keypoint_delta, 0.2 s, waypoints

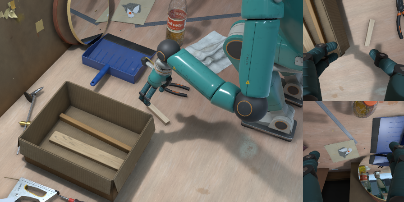R 93 1058 1588, 0 100 0, -44 0 -90, 126, tips 0 -75 146, 12 74 147, -12 74 147. L 62 1203 1040, -14 98 11, 70 2 72, 60, tips 0 39 145, 12 -38 147, -12 -38 147. Camera 1407, 3 77 64, 100 -4 0

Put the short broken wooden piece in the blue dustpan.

R500500500 L531530525505497508491498509t500501500i500500500m500500500
